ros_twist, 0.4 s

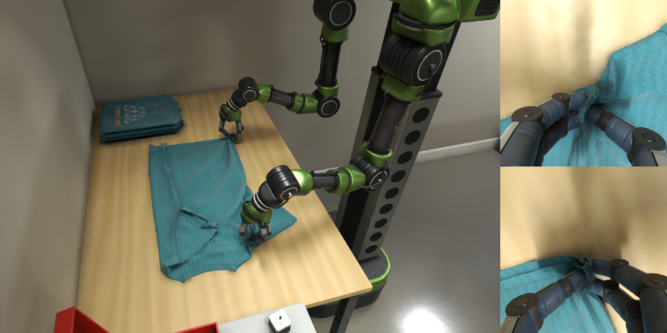R 459 -259 848, 2 0 -100, -95 30 -1, 0, tips 0 -5 143, 12 15 143, -12 9 147. L 516 288 843, 0 0 -100, 99 -13 0, 0, tips 0 9 144, 12 -4 145, -12 -4 145. Base. Camera 738 953 1716, -22 -74 -64, -96 28 1

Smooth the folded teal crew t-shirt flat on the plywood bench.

right_twist: {linear: {x: 0.000, y: -0.025, z: 0.015}, angular: {x: -0.02, y: 0.02, z: -0.11}}
right_gripper: {position: 0.000}
right_thumb: {thumb_x: 0.000, thumb_y: 0.000, thumb_z: 0.000}
right_index: {index_x: 0.000, index_y: 0.000, index_z: 0.000}
right_middle: {middle_x: 0.000, middle_y: 0.000, middle_z: 0.000}
left_twist: {linear: {x: 0.001, y: 0.006, z: 0.011}, angular: {x: 0.00, y: 0.02, z: 0.00}}
left_gripper: {position: 0.000}
left_thumb: {thumb_x: 0.000, thumb_y: 0.000, thumb_z: 0.000}
left_index: {index_x: 0.000, index_y: 0.000, index_z: 0.000}
left_middle: {middle_x: 0.000, middle_y: 0.000, middle_z: 0.000}
cmd_vel: {linear: {x: 0.000, y: 0.000}, angular: {z: 0.000}}
